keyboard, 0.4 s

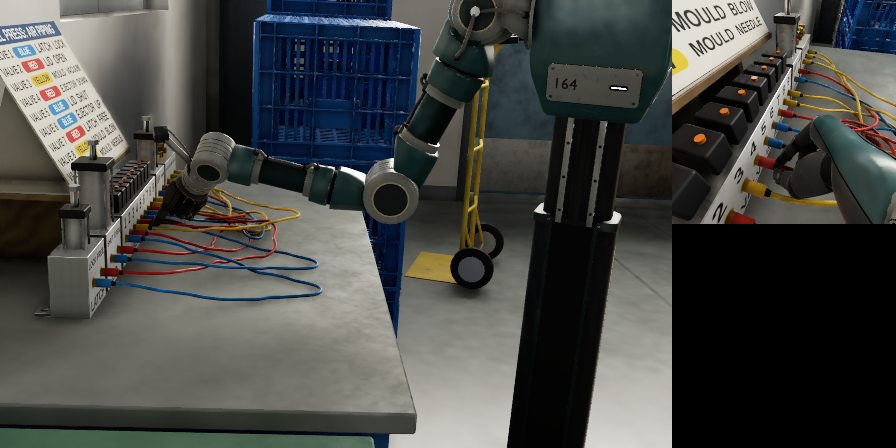R -329 438 1453, -57 82 -3, -3 1 100, 0, tips 14 39 124, 16 56 126, 6 44 67, -10 42 59, -21 40 54. Base. Camera 492, 1 28 96, 100 -5 0

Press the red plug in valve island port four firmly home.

> r1 z8 thumb 0 -6 1 index -1 7 1 middle 0 -2 4 little -1 0 1 B 0 0 -0.1
